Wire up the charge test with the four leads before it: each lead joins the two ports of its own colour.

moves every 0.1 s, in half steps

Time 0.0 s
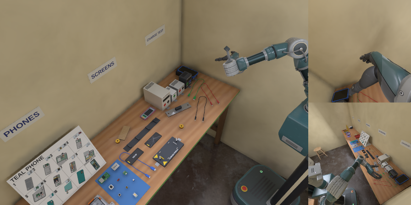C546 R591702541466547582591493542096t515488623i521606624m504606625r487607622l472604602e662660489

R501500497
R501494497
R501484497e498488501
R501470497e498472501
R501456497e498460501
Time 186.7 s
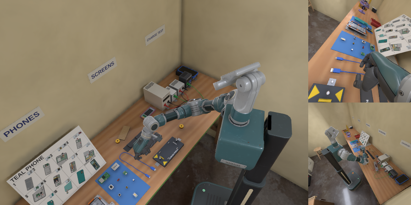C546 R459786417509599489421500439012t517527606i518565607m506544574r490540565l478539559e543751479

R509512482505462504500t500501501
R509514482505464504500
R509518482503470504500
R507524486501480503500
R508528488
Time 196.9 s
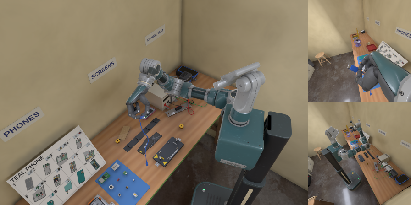C546 R469669394524570433406501466000t517537606i520551608m506544567r490542559l478541553e509702474

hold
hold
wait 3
R512498503500506500500
R523498513500512500500
R536498526499516502500
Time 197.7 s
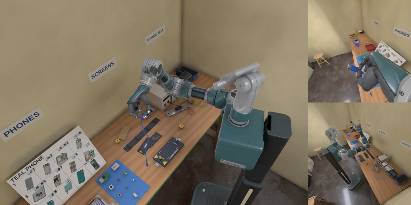C546 R471669395522570432405501470000t517537606i520551608m506544567r490542559l478541553e510702476

R544498532500520500500
R554496539498526499500
R561494544498530499500
R569496555498534499500
R576496563498536499500m500500499
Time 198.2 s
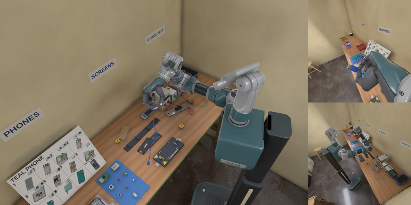C546 R484668407505569428400500494000t517537606i520551608m506544567r490542559l478541553e520702489

R583496568498538499500
R585498573498538499500m500500501r500499501l501500501
R584502580498534499500
R582506583498530499500r500499502e623496572
R579508586498528499500m500499501l500499501e643502568
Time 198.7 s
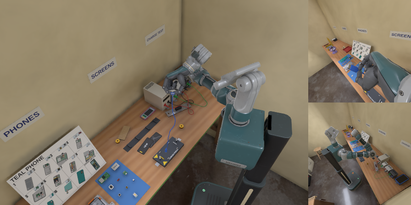C546 R504668427481567428403500526000t517537606i520551608m506544567r490541560l479541554e542700506

R579508586498528499500m500499501e643512553
R577508585498528499500m500500501e655520538
R574508582500526500500e657526524
R573508579500526500500e616542507
R570508577499524502500e572558492
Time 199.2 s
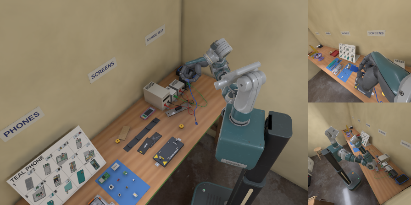C546 R524670450463566434413500549000t517537606i520551608m506544568r490541561l478540555e579705515

R566512580499522502500e547568485
R568518585500520500500e536572480
R570526586498516499500e525578474
R568534585498510499500e531580468
R564540584501506498500e558578461
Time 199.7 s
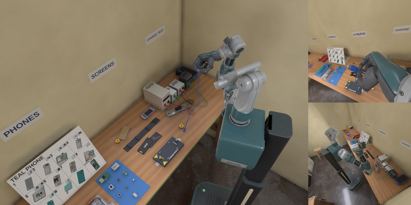C546 R540675472452564440422500562000t517537606i520551608m506544568r490541561l478540555e589723510

R563544583501504498500e580570454
R563548583501504498500e587564446
R563552581504506497500e585556443
R562558578506508496500e580548438
R562566574507510494500e572542437
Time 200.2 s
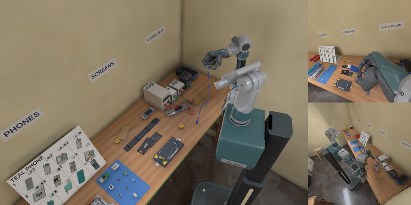C546 R556688493450566443425500566000t517537606i520551608m506544568r490541561l478540555e609738497

R560572569509512491500e568538435
R557574562510514489500e573528430
R556576560510516489500e581518423
R556576560511516490500e585508419
R558578559512516488500e582496420
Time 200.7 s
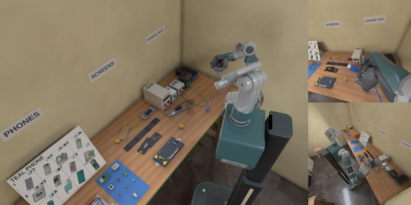C546 R571707511450574454433500574000t517537606i520551608m506544568r490541561l478540555e629744478

R558578559510516487500e579484422
R556578560510518487500e561484432
R554578559511520485500e534498447
R547578555512526484500e513512459
R539574554512532484500
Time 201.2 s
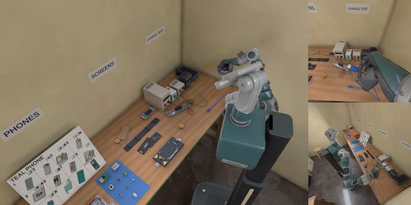C546 R586728527453583470446500584000t517537606i520552608m506544568r490541561l478540555e642743462

R531570548511534481500
R527564541511534481500
R523560540509536480500e486526478
R521558539509536480500e482526482
R520558538508536479500
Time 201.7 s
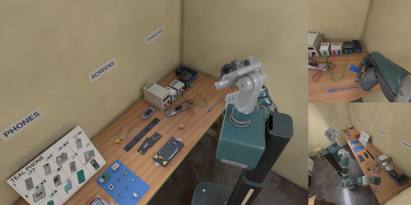C546 R595745539462592491474499597000t517537606i520552608m506544568r490541561l478540555e640748455

R520558536508536479500
R518556537507536481500
R512554535507536481500
R504554533505536480500
R495550529504536482500
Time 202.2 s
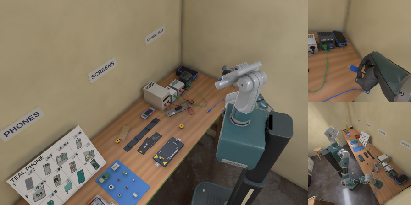C546 R600760549477597505505496600000t517537606i520552608m506544568r490541561l478540555e637752453

R485548526503538484500
R474546521502540486500
R469544519502540487500
R465540517501540489500
R464540516501538489500
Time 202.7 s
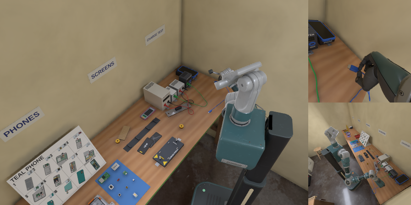C546 R594772555492599512538492592000t517537606i520552608m506544568r490541561l478540555e627758458

R461540517501538489500
R459542516500538491500
R457540517499536493500e439510544
R452540517498532495500e439506544
R449540520497528496500
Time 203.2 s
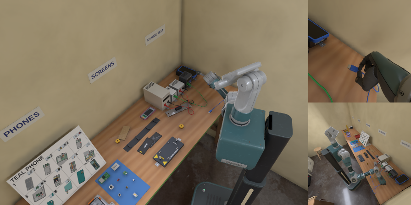C546 R584783560503599512565489575000t517537606i520552608m506544568r490541561l478540555e612762468

R447538519499522497500
R448532517500516500500
R456526513500510500500
R469518510500508500500m500500499r500501499l500501499
R480510504m500500498r500501498
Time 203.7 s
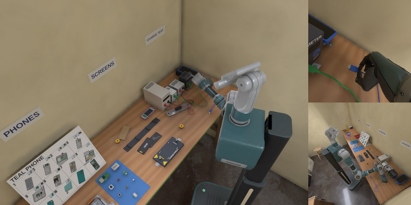C546 R572791565506599511575488565000t517537606i520552608m506544568r490541560l478540555e598763475

R488506503
Rm500500498l501500499
R498500499
hold
hold
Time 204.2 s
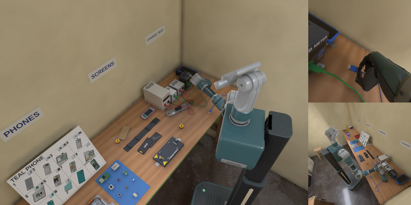C546 R570792565506599511575488565000t517537606i520551608m506544566r490542559l479541553e596763475

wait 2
R502498496500502500500
R500498500
R490496511498500499500r499500499
R478494523495500497500i500497498
R470494530493500497500t501503499
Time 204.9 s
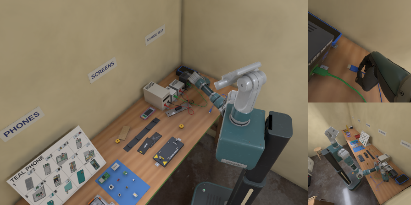C546 R568792568508599508576489565000t517537606i519552608m506544566r490542558l479541553e593761478

R468494531494500495500m500500501r500500501
R468494529494498495500l500500501
R472494527493498497500m500500502
R480496519495500497500r500500501
R486498511496500498500
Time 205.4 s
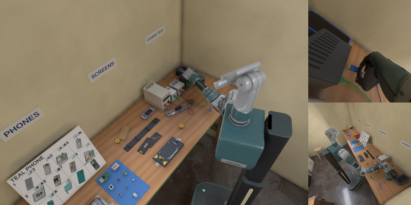C546 R561791575511599502575490566000t517537606i519552608m507544567r490542560l478541554e583756487

R492498503l501500501
hold
R501498498
hold
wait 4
R501496498
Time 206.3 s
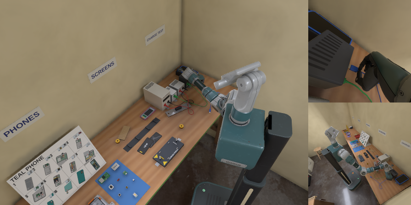C546 R560791576511599502575490566000t517537606i519552608m507544567r490542560l479540555e582755488

hold
hold
hold
R494496504500498500500
R487496509
R483496512499496502500
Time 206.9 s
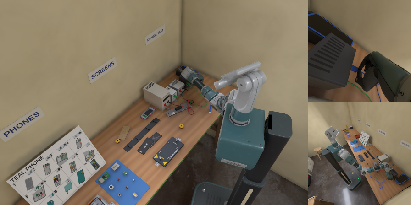C546 R558790578511599502574490566000t517537606i519552608m507544567r490542560l479540555e580754489

R486498511
R490498506
R495498502
R496498500500500500500
R497498501
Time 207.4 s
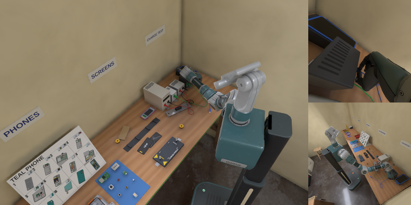C546 R556790579511599501573491567000t517537606i519552608m507544567r490542560l479540555e578753490

R497500501505500504500e507498503
R498502499508500511500e516506494
R499504497511498514500
R501504498511500514500l500500499
R499502497507500508500t501504498i501496498m500500499r500500499
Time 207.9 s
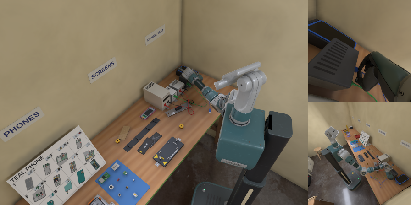C546 R556792580502600508574493567000t517537606i519552608m507544567r490542560l479540554e581755488

Rt501505498m500500498r500501498l500500498
Rm500500497r500501498l500501498
Ri501495497r500501498
Rm500501498r500501498l500501498
Rm500501498
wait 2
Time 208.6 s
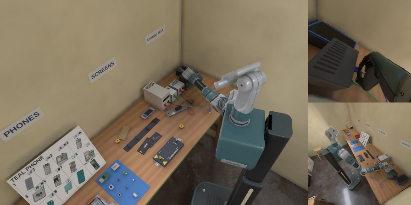C546 R556792580502600509574493567000t517537606i520552608m507545563r490543556l478542551e581755487

R494496504
R488496507
R482496509
R481496508
R480496510
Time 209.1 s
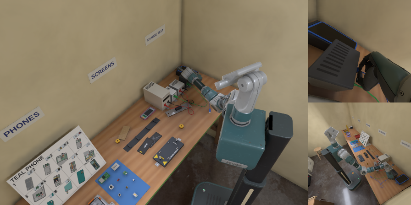C546 R555791581502600509574493566000t515538606i520552608m507545563r490543556l478542551e579754489

R479496512
hold
R484494506
hold
hold
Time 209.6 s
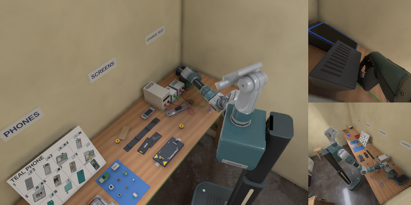C546 R554791581502600509574493566000t515538606i519552608m507545563r490543556l478542551e578754489

R485496508
hold
hold
R495498502r500500499
R505500498t502502499i500498498m500499502r500499501l500499501
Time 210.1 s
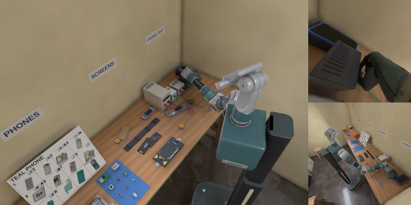C546 R554791581502600509574493567000t515538606i519552608m507545563r490543556l478542551e578754489

R506500496t502498500i499504499m500499506r500498506l501499503
R505496494t502495501i499509500m500497509r500499506l501497506
R513478482500496500500t502494501i499509500m500500504r500499504l501498507
R525460470502488501500t501494501i499507500m500499504r500500502
R532454462503472504500t500497500i499502500m500501504r500500502
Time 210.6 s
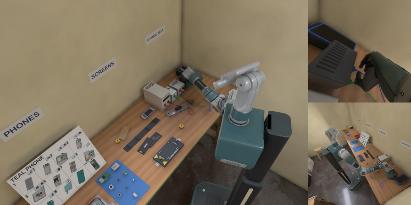C546 R556788578501600510571492570005t518532607i518562608m507543570r490541562l479539558e584756486

R530460461504456506500t500497500i500502500r500500502l500500501
R526468459504448511500t500496500i500504500r500500502
R524472458507446514500e592510451
R524476458508446517500r500499501
R524480458507446519500r500499501
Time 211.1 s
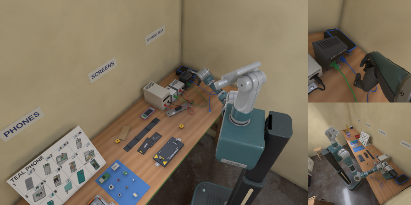C546 R562780568487598511536494593012t518528607i518566608m507543574r490541565l478539559e607760474

R525486457502446519500
R525488457500446518500
R523490456499446515500
R519494456498446513500
R517498455497444507500
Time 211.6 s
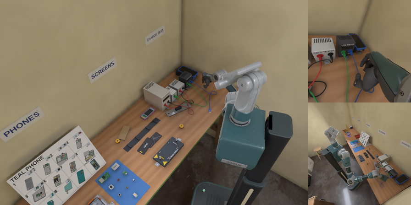C546 R568777557469595501489496599012t518528607i518566608m507543574r490540566l478539559e625757463

R517500455498444504500
R517502455499444497500
R513506453502444492500
R511510454506444487500
R511514454509444486500
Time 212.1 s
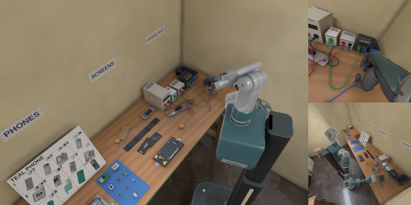C546 R572779545476596487443497582012t518527607i518566608m507543574r490540566l478539559e636749461

R511516454509446486500
R512520457510446487500
R511524459510444487500
R508530460510444489500
R506534465507450494500
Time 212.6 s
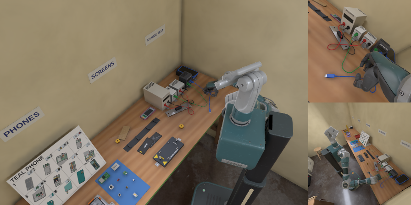C546 R576785535493599489411499545012t518527607i518566608m507543574r490540566l478539559e641745460

R506540468504456497500
R505540476501472498500
R502536481
R499526488500498500500
R499518493
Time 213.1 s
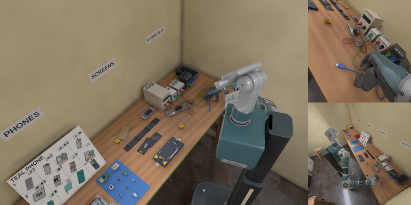C546 R577794529497599489403500525012t518528607i518566608m507543574r490540566l478539559e641745459

hold
R499502497
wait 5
R498500499
hold
R496500500
hold
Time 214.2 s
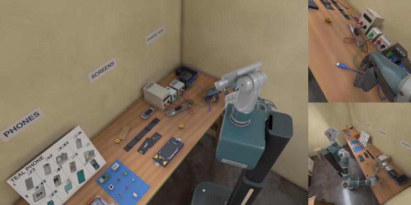C546 R577795529497599489403500525012t518528607i518566608m507543574r490540566l478539559e640746459

R498500499
R498500495500498500500
R495504482500496500500
R489512466501492498500
R489522457503488499500
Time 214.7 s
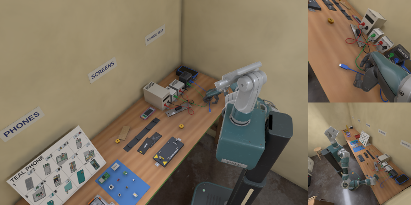C546 R576796526498599489402500522012t518528607i518566608m507543574r490540566l478539559e641746457

R488530459502486501500
R492534470500488500500
R493532481500490500500
R495520491501494498500
hold
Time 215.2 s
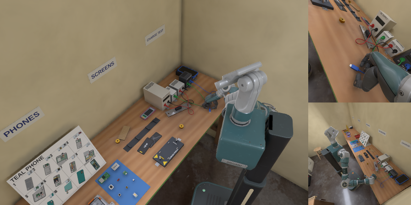C546 R575803520499599490401500513012t517528606i518566607m507543574r490540566l478539559e640748454

R497508496500498500500t500505500i500495500
hold
hold
Ri500496501
Ri500496501
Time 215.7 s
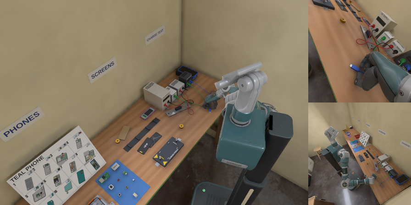C546 R574803519499600490401500512006t517532605i518562607m507543574r490540566l478539559e640748454

Rt500502501i500496501
Rt500503501i500496501
Rt500503501i500496501
Rt500503501i500496501
Rt500503500i500495500
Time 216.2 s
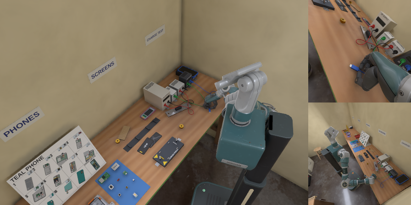C546 R574803519498600490401499512000t517535606i519556608m507543574r490540566l478539559e640748454

hold
Rt500503500i500496500
Rt501500500i500499500
Rt501502499i501497499m500500498r500500499l500501499
Rm500500497r500500497l501501498
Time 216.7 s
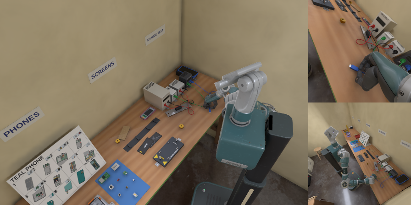C546 R574803520498600490401499512000t517537605i519553607m507543574r490540565l478539559e640748454

Rm500500497
Ri500497499m500500497l500500498
hold
Rr500501499
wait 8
R501496498
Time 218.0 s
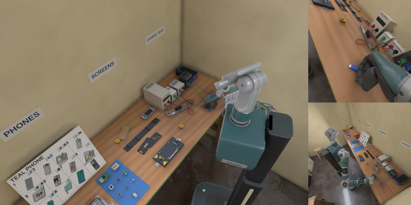C546 R574803519498600490401500512000t517537605i519553606m507544570r490541562l478539556e640748454

R503484499
R504460506500506500500t500503499l501501499
R506442512500512500500
R509440522500528500500
R514452531500546500500i501497499r500500499
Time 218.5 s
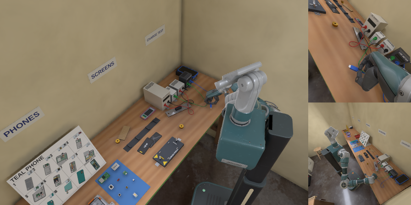C546 R576792523497599490403500526000t517537606i519552607m507543570r490541562l479540556e643746454

R518464537500556500500t501504498i501496498m500500499
R521470541500558500500t501505498i501495498m500500498l500500499
R521478545500558500500t501506498r499500498
R520482547501558498500t501506497i501494497m500501498l500500499
R520486547501558498500t501508496i501493496m500501498r500501498l500500499
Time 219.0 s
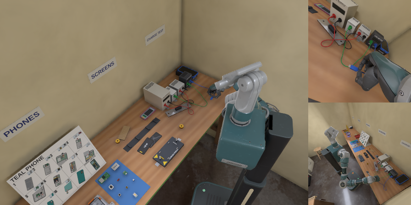C546 R581786535493600493429500570000t518537606i520552608m507544567r490541560l479540554e642747451

R520490547500558500500r500501498l500501498
R522494548500558500500t501509495i501492495m500500498
R521496550501558498500m500500498r500501498
R518500551501558498500t501508496i501493496m500500498r500501498l500500499
R518502551500558500500t501509496i502492496l500500499
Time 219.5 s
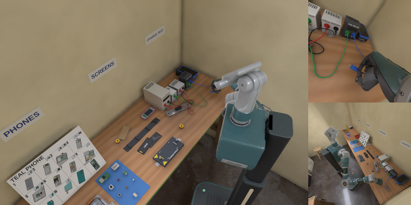C546 R587785548491600497473500596000t517537606i519552608m507545564r490543557l478541552e636753453

R516504550500558500500t501510495i502491495m500500499
R516506550501558498500t501511494i502490494
R514508549501558498500m500501499l500501499
R512510550501558498500
R509512551499558497500
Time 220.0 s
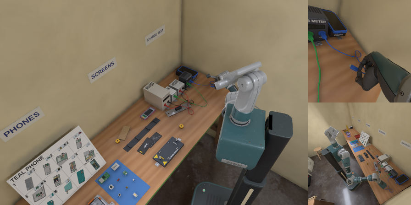C546 R591787561491600502524500597000t517538606i519552608m507545563r490543556l478542551e624759461

R505516551499558497500
R500518551500558500500
R495520548500556500500
R485518550500552500500
R477516549501544498500
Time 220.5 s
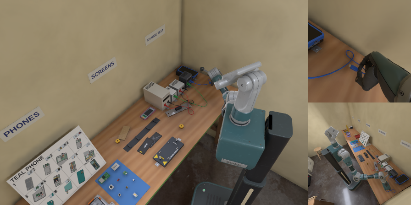C546 R590792575493600505567501574000t517538606i519552608m507545563r490543556l478542551e606761474

R474510541501528498500
R475506530t501509495i501491494r500500499
R480502519t501506497i501494496e485484526
R486500511t501505498i500495497
hold
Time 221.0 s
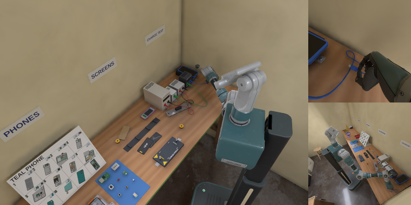C546 R585793582494600506573500568000t517537607i519552608m507545563r490543556l478542551e598757482

R498498499
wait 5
R502498496
hold
hold
hold
R489496508499498502500r500500501l501499501
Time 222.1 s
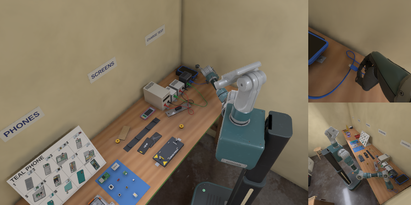C546 R585793582494600506573500568000t517537607i519552608m507545563r490543556l478542551e598757482

R477494520497494501500t501504498i501496498m500499501
R467492528497492501500m500499502r500500502l501499502
R464492529497492501500i501497498m500499503r500499502
R464492529497490501500
R467494528497490501500m500500502r500499502l500499501
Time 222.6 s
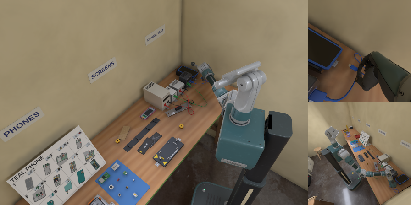C546 R576792590493600502568503574000t518537607i520552608m507544566r490542558l478541553e592752489

R470496526497492501500t500503499i500497498l500499502
R474496523499492502500m500500502
R479496517499494502500
R485496508r500500501
R495496502500498500500
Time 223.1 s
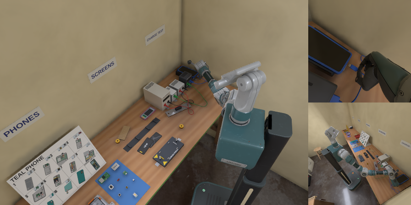C546 R570792595492600500564505577000t517537607i519552608m507544568r490541560l478540555e586747495

hold
R502498496
hold
hold
R498498499499500502500
R496498503498500504500
